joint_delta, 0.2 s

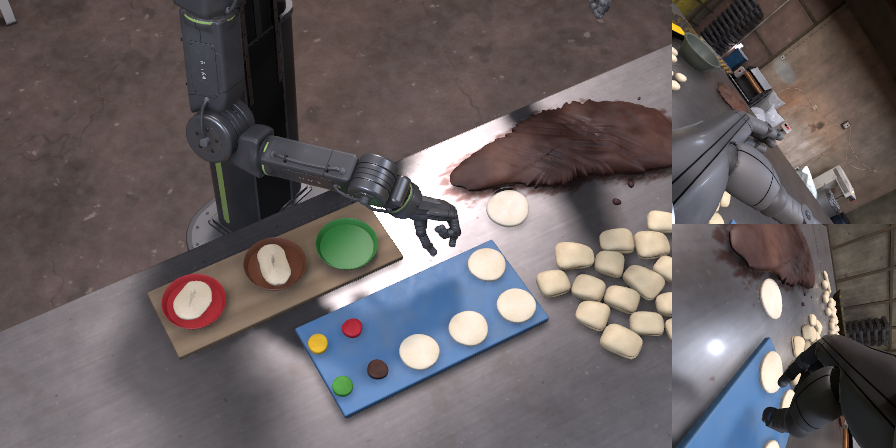R joints 8 17 -14 98 35 -56 -68, 530 -161 75, 48 -19 -86, 35 94 -1, 14, tips 12 20 104, 13 58 105, 5 37 63, -8 34 56, -18 34 49. L joints 9 28 4 124 70 -44 73, 515 166 424, 25 -96 10, -96 -24 10, 81, tips 13 10 103, 18 -89 104, 3 -89 105, -11 -90 102, -24 -88 86. Torso joints 837. Camera 1119 -1091 1693, -38 43 -82, 75 66 -1

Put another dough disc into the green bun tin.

R593456455377510527460499t500500500i500500500m500500499r500500500l500500500 L500500500500501500499500
